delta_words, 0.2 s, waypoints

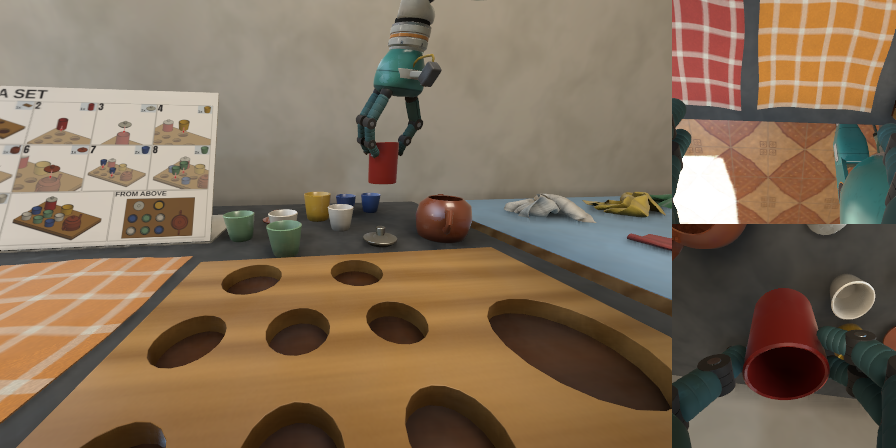R 96 -14 452, -10 96 25, -92 0 -39, 47, tips 0 -32 145, 12 30 147, -12 33 146. L -386 -122 75, 0 100 0, 99 0 10, 126, tips 0 75 145, 12 -74 147, -12 -74 147. Base. Head -6 17. Camera 946, 0 29 96, 100 0 0

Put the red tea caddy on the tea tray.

R left 27 up 1 near 36 ccw 5 close 15t500514497i500491498m500490498 L right 0 B500500500 E500500
